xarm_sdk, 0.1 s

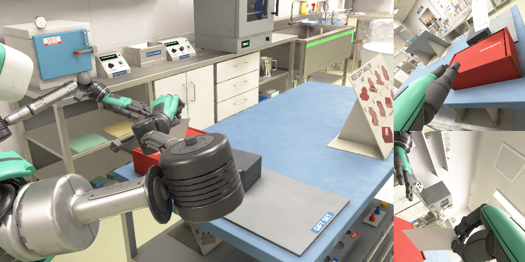R 568 -21 1067, 79 21 -57, 35 61 71, 0, tips 16 40 123, 23 52 125, 6 51 123, -10 43 55, -22 41 51. L 617 282 943, 15 -23 -96, -54 80 -27, 30, tips 56 -104 75, 27 -143 97, 4 -153 102, -18 -145 98, -40 -122 85. Base. Camera -39 -721 1424, 64 66 -39, 70 -71 -3
right.set_servo_cartesian([568.5, -21.2, 1067.4, 128.7, 24.1, 123.1])
right.set_gripper_position(0)
right.move_thumb(15.5, 40.2, 123.3)
right.move_index(23.0, 52.2, 124.8)
right.move_middle(6.2, 51.3, 123.3)
right.move_ring(-9.8, 43.3, 55.4)
right.move_little(-22.1, 41.4, 51.0)
left.set_servo_cartesian([617.0, 282.1, 943.1, -164.2, -0.1, -145.8])
left.set_gripper_position(263)
left.move_thumb(55.8, -103.5, 74.6)
left.move_index(27.0, -143.2, 96.9)
left.move_middle(4.4, -153.3, 102.2)
left.move_ring(-17.5, -145.0, 97.6)
left.move_little(-39.7, -122.4, 85.1)
base.move(0.0, 0.0, 0.0)

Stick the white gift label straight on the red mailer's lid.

right.set_servo_cartesian([566.1, 23.8, 1063.0, 128.8, 24.1, 142.1])
right.move_thumb(15.5, 48.9, 120.4)
right.move_index(22.1, 48.2, 123.1)
right.move_middle(5.9, 47.6, 121.3)
right.move_ring(-9.9, 43.6, 55.2)
right.move_little(-21.6, 41.2, 50.7)
left.set_servo_cartesian([620.0, 269.4, 929.7, -164.2, -0.1, -146.8])
left.move_thumb(55.8, -104.2, 75.0)
left.move_index(26.9, -142.8, 96.5)
left.move_middle(4.7, -152.8, 102.2)
left.move_ring(-17.2, -144.9, 97.8)
left.move_little(-40.1, -121.9, 85.5)
base.move(0.1, 0.0, 0.0)
